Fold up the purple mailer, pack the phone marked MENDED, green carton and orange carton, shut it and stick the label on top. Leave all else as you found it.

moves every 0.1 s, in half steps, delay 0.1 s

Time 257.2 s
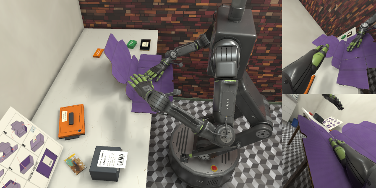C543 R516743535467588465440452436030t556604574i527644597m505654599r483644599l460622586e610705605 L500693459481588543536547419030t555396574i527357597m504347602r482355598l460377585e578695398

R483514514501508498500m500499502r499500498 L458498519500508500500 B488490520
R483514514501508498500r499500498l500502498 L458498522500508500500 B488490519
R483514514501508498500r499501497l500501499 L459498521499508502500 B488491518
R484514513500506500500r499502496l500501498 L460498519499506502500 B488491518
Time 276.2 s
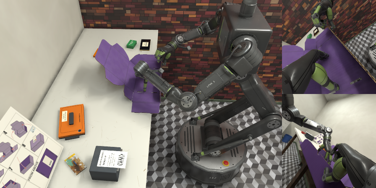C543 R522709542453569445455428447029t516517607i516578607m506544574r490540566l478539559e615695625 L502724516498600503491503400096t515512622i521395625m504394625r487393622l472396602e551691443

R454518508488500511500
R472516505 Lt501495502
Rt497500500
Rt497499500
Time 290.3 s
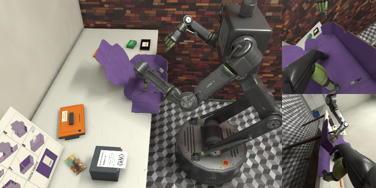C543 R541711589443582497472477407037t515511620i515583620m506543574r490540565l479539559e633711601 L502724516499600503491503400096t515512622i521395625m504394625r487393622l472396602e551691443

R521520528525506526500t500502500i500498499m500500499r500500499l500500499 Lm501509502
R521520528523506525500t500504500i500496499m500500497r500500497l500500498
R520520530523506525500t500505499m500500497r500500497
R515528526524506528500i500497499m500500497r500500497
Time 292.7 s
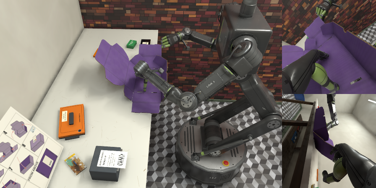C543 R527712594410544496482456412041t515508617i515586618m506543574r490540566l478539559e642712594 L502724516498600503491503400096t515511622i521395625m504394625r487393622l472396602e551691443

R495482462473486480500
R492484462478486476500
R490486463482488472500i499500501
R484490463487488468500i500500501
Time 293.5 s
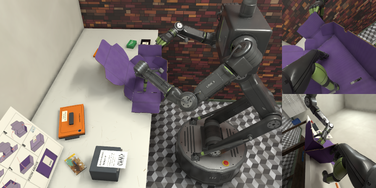C543 R523708577442574467474444421041t515508617i514585619m506543574r490540566l478539559e625707611 L502724516498600503491503400096t515512622i521395625m504394625r487393622l472396602e551691443

R477510465496490465500
R477514465496492465500
R477518465494494466500
R477524462497494476500i501501499
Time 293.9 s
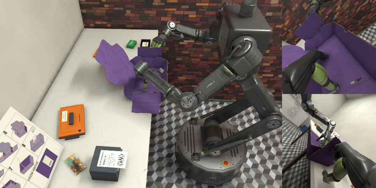C543 R520711571462584461466449421041t515508617i514585619m506543574r490540566l478539559e615704614 L502724516498600503491503400096t516511622i521395625m504394626r487393622l472396602e551691443

R481528460499496486500 L506526492
R488518474 Lm501508502
R496508489i500503500
Ri500504501
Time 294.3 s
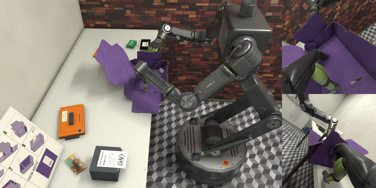C543 R517715565471587459463450422040t515508617i515583617m506543574r490540566l478539559e608705611 L502724516498600503491503400096t516511622i521395625m504394626r487393622l472396602e551691443

Lm501508501
Ri500504501
R498498499i501504501
R504488511 Lm502508502
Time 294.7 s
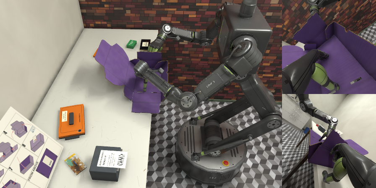C543 R517716565471587459463450422040t515508617i515584618m506543574r490540566l479539559e608705611 L502724516498600503491503400096t515511622i521395625m504393625r487393622l472396602e551691443

R508474531i500504501
R511470549
R509474560i500503500
R508478565
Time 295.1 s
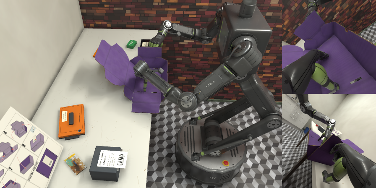C543 R519711573471587459463451422042t515508617i515587619m506543574r490540566l479539559e609702615 L502724516499600503491502400096t516511622i521395625m504393625r487393622l472396602e551691443

R507476566503500500500i500501500
R507466569511500499500i500499500 Lt500496501
R506454568518502500500i500498499
R505450562521502500500i500497499
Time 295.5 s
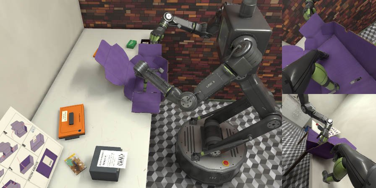C543 R520704589471589464462455419042t515508617i515588619m506543574r490540566l478539559e610697622 L502724516499600503491502400096t516511622i521395625m504393625r487393622l472396602e551691443

R504456551521502500500
R502474528
hold
R500498497 Lm501509502
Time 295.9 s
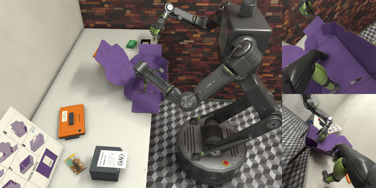C543 R521697598471592474461464415041t515508617i515586618m506543574r490540566l479539559e610689629 L502724516499600503491503400096t515511622i521395625m504393625r487393622l472396602e551691443

hold
Lm501509503
hold
hold
hold
Lt499496501
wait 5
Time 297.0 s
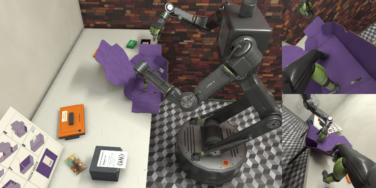C543 R521697598471592474461464415041t515508617i515586618m506543574r490540566l479539559e610689629 L502724516499600503491503400096t515511623i521395625m504394626r487393622l472396602e551691443

Lm502509502
hold
hold
Lt500496501
Lm502509501
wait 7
Lm501509503
Rt500497502i500503503m500500505r500500501
Rt502491506i502510507m499505523r500497513l501497506 Lt499496501
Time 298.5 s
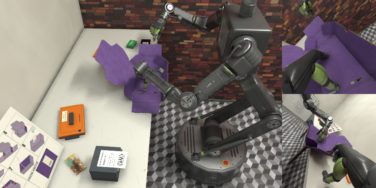C543 R521697598471592474461464415042t515508617i515586618m506543575r490540566l479539559e610689629 L502724516499600503491503400096t515511623i521395625m504394625r487393622l472396602e551691443

Rt499485506i504516506m498528544r497514542l501502529
Rt494484503i505514503m498551545r496543554l497527547
Rt499490501i504507501m499558528r495569540l492557540
Rt503494500m500533510r498551517l491558518
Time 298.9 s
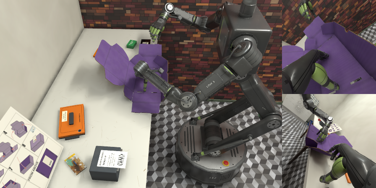C543 R521697598471592474461464415083t512492623i519603624m504577623r487562616l477548599e610689629 L502724516499600503491503400096t515511623i521395625m504394625r487393622l472396602e551691443

Rt503497500i501502500m500519500r501529500l497539498 Lm502508502
Rr502510498l500516494
Rl501509495
R497494495503496497500t500507501i500495501m500497499r501498499l501500500 L505518494
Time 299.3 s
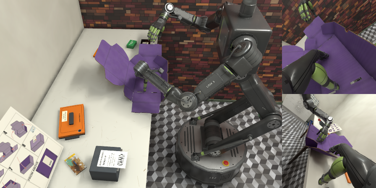C543 R521697598471592474461464415096t515488623i521605624m504606626r487606622l473600605e610689629 L502724516499600503491503400096t515511623i521395625m504394625r487393622l472396602e551691443

R489478488506488492500t500505501i500495501l500499501 L505496494
R480460480510480488500t500506501i500495501e428472499 L504468495t500497500
R472440468515470479500i500500499m500496500r500496500e390460488 L501444496t500501500
R470432451518466476500i500503498e370446477 L501432493t500504500m499495499
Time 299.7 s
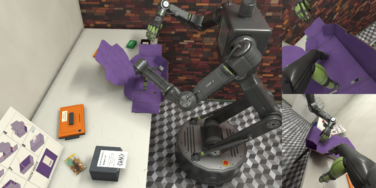C543 R517690594484596478472474408089t515494624i521595627m504601625r488601622l473599605e594683628 L502718515500600501490501400094t515508623i521395625m506401627r487393622l472396602e549689442

R472448424521470481500m500497500 L502436478503496500500m498493498
R474472400522476487500 L502440463506492500500t500502500
R479496385521484491500 L502452444506490500500m499497499
R483512381518490497500t500503501i501508498m500499500 L503462437507490498500
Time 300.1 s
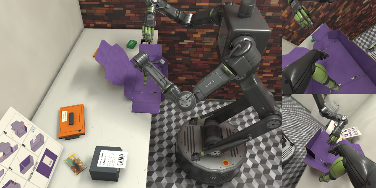C543 R512683578499599490486490401087t515495624i520595627m504599625r488599622l473599605e576677622 L502707510500600503494503400096t515512623i521395625m504395626r487393622l472396602e548686439

R484524382516494500500t500507501i500505498m500498500 L502468436507488498500m500499500
R485534388510494501500t500499500i500503498m500500501 L502466436507486498500
R484552398504496501500t500498499i500499499m500501500 L502468436508486499500
R487564410t500496499m500501500 L502472436512484502500
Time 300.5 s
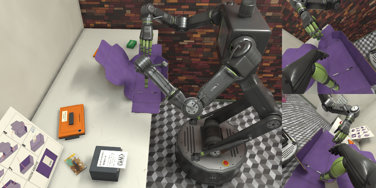C543 R508690553501600501492501400086t515498625i521599625m504598626r488599622l473599605e565677608 L502699496500600508504508400096t515512623i521395625m504394626r487393622l472396602e552685428

R492570435 L500478438514480502500
R495572459 L499484439517478504500
R498568480 L499490445519476505500
R501564496 L500494450519474505500
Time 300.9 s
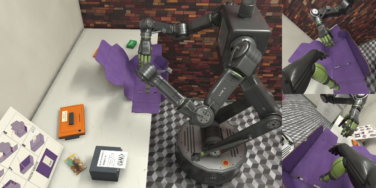C543 R506706540500600501492501400088t515495624i521599625m504599625r488599622l472599605e564684599 L502695482495598520519521404096t515512623i521395625m504394626r487393622l472396602e561686417

R502562501 L499496452519474505500
R503560503 L499498455517476504500
R502546501 L500498463515482504500
R500532503 L499498476510486503500
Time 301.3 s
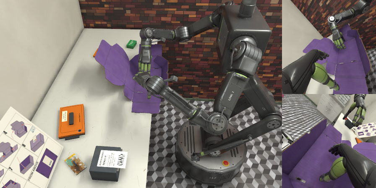C543 R506720540500600501492501400088t515495624i521599625m504599625r488599622l472599605e568689598 L501695472487594532535534413096t515512623i521395625m504394626r487393622l472396602e573689408

R502514501 L501496490
hold
L502498501
hold
hold
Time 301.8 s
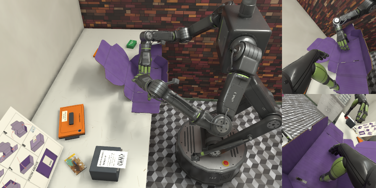C543 R506723540500600501492501400088t515495624i521599625m504599625r488599622l472599605e569691598 L501694470485593534538538416096t515512623i521395625m504394626r487393622l472396602e577690407

hold
R503498503 L503498503
R503496505 L505498504
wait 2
L502496501
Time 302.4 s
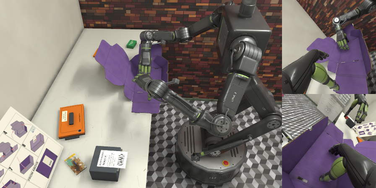C543 R506723541500600501492501400088t515495624i521599625m504599625r488599622l472599605e569691598 L501694470485593534538537416096t515512623i521395625m504394626r487393622l472396602e577690407

hold
R502502501
R502506501
R503510500
R503512500
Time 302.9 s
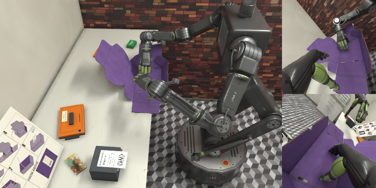C543 R506724541500600501492501400088t515495624i521599625m504599625r488599622l472599605e569691598 L501694470485593534538537416096t515512623i521395625m504394626r487393622l472396602e577690407

R502512501
R503516503
R503516503
hold
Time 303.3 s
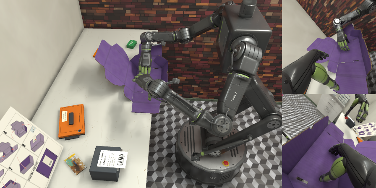C543 R506725540499600500492499400089t515495624i521599625m504597624r488599622l472599605e569691598 L501694470484593534538538416096t515512623i521395625m504394626r487393622l472396602e577690407

Rm500502501
hold
L500498503
Rt500501501m499503502 Lm500501500
Li498499500m500517499r500508501l500501501
Li496499499m500544487r501538497l501520507
Li495499499m502557463r502563471l505552498
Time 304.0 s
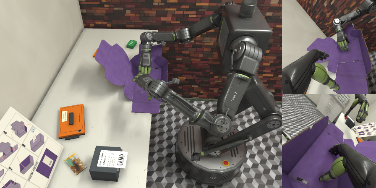C543 R506725540499600499492499400088t515495625i521599625m504597625r488599622l472599605e569691598 L501694470484593534538538416096t515512623i520395624m504403625r487398622l472397603e577690407

Rm499504501 Li496499499m502543454r502555450l507563472
Lm502520466r502530452l505543454
Li499500500r501506471l502516461
Rt499501499m498505501 Lm500502493l500499481
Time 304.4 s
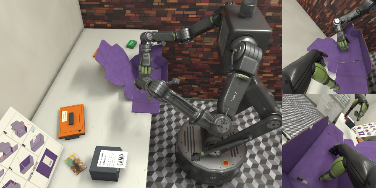C543 R506725540499600499492499400088t515495625i521599625m504597625r488599622l472599605e570691598 L501694470484593534538538416072t515512623i516394623m506455580r490460573l479462572e577690407

Lr500499496l500500494
R502520504 Lr500500498l500499497
Rm499505501 L486510501498500496500t500489501i499517500r500500499l501500498
R503522503t500501500 L462532502496500486500i499518498r500500499
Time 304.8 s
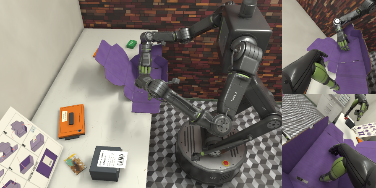C543 R506725540499600499492499400088t515495624i521599625m504598625r488599622l472599605e570691598 L501694470485593534538537415071t515512623i515395624m506457575r490460567l478461561e577690407

Rm499505501 L441550502495500478500t500487501i500515496
L426562501492500472500t500491497i501514483
Rt500501501m499506501 L421566501489500473500t500489490
Rm498506501 L421566501491500474500t501487483i500503492
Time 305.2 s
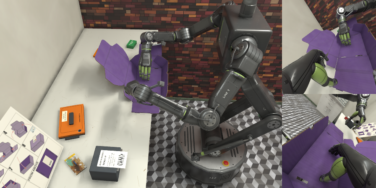C543 R506725540499600499492499400089t515495624i521599625m504598625r488599622l472599605e570692598 L486708470504596529545524414039t515494622i515422611m506457575r490460566l479461560e561687418

L428562505492500475500t501490486i500499499
L440558509493500481500t500495500i501504498m500500499r500500499l500500499
L447556516495500488500t499503504i500502498r500499500
Rm498507500 L464544530500498494500t499501499i500499500
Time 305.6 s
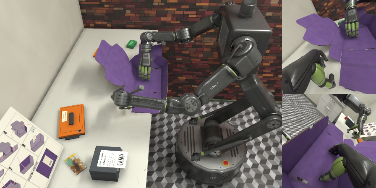C543 R506725540499600499492499400088t515495625i521599625m504598625r488599622l472599605e570691598 L474720471518595525547514413029t516485612i516423608m506457574r490460566l479461560e548681429

L484528547504496501500t500494494i500503499m500500499r500500499l500500499
L506512549508492506500t500498494i500500499m501500500r500501500l500500501
Rm498507501 L522502545511490509500t500499501i501504498m500500499r500500499l501500500
Rt499500500m498507501 L539494528506484508500t501502498i500497500m500500501r500500501l500500501
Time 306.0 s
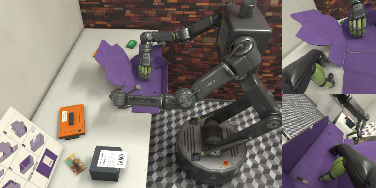C543 R506725540499600499492499400088t515496625i521599625m504598625r488599622l472599605e569691598 L471725481516594530550518415027t515482608i516424607m506457574r490460566l478461559e545681438

L551490517500480506500
R503524503m498508501 L555484512497480503500
L554476519497482500500t500500499
R503522503 L548472530496484499500
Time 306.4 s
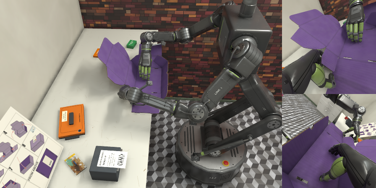C543 R506725540499600499492499400088t515495625i521599625m504598625r488599622l472599605e569691598 L482723485508595531561520423029t517484607i516422607m506457574r490460566l478461560e559693428

L542474538494486500500m500499500
L535478545494486500500
L529482553496488499500
Rm498509500 L518488557497488500500
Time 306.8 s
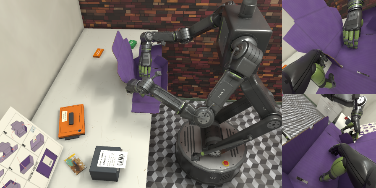C543 R506725540499600499492499400088t515495625i521599625m504598625r488599622l472599605e570691598 L491718492505596528570517430029t516484607i516424607m506456574r490460566l478461560e565696425

L509498555494488500500
L500502534
Rm498508500 Li500499501
L499500502500500500500
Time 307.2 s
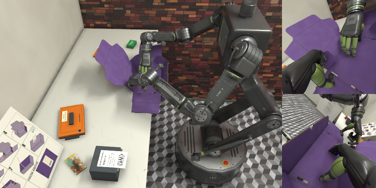C543 R506725540499600499492499400089t515496625i521599625m503601625r488599622l472599605e569691598 L492717501503596526574515435029t516484607i516422607m506456574r490460566l478461560e564698429

Rt499499499
Rm499504501
Rm500503501 L498500499
Rm500501501 L497496487
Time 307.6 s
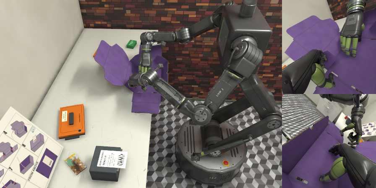C543 R506725540499600499492499400092t515495624i521599625m503604625r488599622l472599605e569691598 L492717501503596526574516435030t516484607i516422608m506456574r490460566l478461560e564698430

Rm500500501 L496490473
R503522503m500499501 L490486463500502500500i499500500
Rt499501500m501498501 L482486456503506500500
Rt499501501m501497501 L478488455503510500500
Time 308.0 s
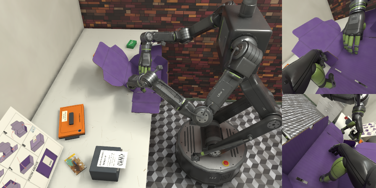C543 R506725540499600499492499400092t515494624i521599625m503603625r488599622l472599605e569691598 L490715494503596527573516434030t516484607i516422608m506456574r490460566l478461560e564696425

R503522505t499502501m501496501 L476486457503514500500i500500499
Rm501496502 L481478458506516500500
Rm501495502 L485470462506516500500
Rt498503501m500494502 L491470467506514500500
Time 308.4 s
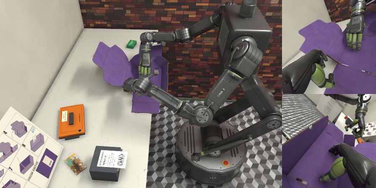C543 R506725540499600499492499400092t516493624i521599625m504602625r488599622l472599605e569691598 L486711485506595530566518427030t516484607i516422607m506456574r490460566l478461560e562692423

L493472471504512498500
Rt498504501m500493502 L496482483503508500500
Ri500498501m500498501
Rt499508502i500496501m500497501
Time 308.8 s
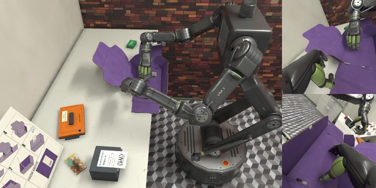C543 R506725540499600499492499400092t516493624i521599625m504602625r488599622l472599605e569691598 L485707480509594532560521423030t516484607i516422607m506456574r490460566l478461560e560689421

Rt499512502i500494501
Rt499513502i500494501m500496501
Rt500515502i500494501m500495501 L502498501
L514500499499502504500t499505507i499493512
L545502493498504514500t499510514i499486518
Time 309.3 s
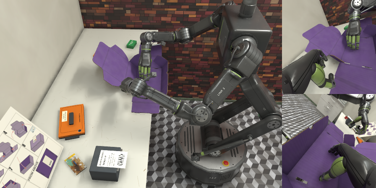C543 R506725540499600500492499400089t516495625i521596626m504603625r488599622l472599605e569691598 L485707480509594532560521423030t516484607i516422607m506456574r490460566l478461560e560689421

L576504488499506523500t499514516
L599506484500506531500
L608506484500508534500t501505505i501498502
L611506483500508534500t502502501
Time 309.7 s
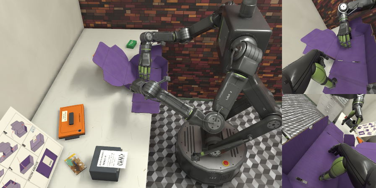C543 R506725540499600500492500400089t516496625i521596626m504603625r488599622l472599605e569691598 L502708477491595531552531420051t515498624i515408625m506456574r490460566l478461560e582694407

L609508485499508533500t502502500i500499500
L608508486499510533500t499502500e635490464
L604510485499510533500e641498491
L601520486496510530500e642494505
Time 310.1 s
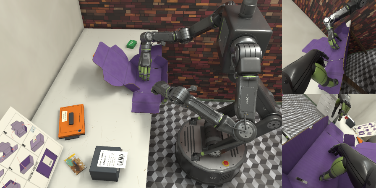C543 R506725540499600500492500400089t516496625i521596626m503603625r488599622l472599605e569691598 L523709474472591532539541417053t517499624i515407625m506456574r490460566l478461560e604692400

L585532485491514524500e614484507
L543550492487518510500e543486499
L498558499484522500500e475498492
R502524504 L465544502487522497500
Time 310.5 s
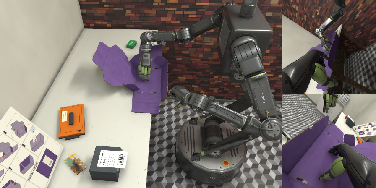C543 R506725540499600500491500400088t515496625i520595626m503603625r488599622l472599605e569691598 L540715472460586531522542412054t515500624i515406625m506456574r490460566l478461560e627690400

R502526504 L448518506490520497500
L441494511491518498500
L442480516493516499500
R505524504 L444476523496516499500
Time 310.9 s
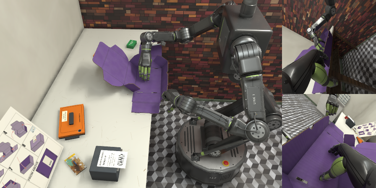C543 R506725540499600500492500400088t515496625i521595626m503603625r488599622l472599605e569691598 L530721472465589529508534406054t515500624i515406625m506456574r490460566l478461560e610692399

L449478533496516499500
L456480544496516502500
L463484553496516502500
L477490559494516500500
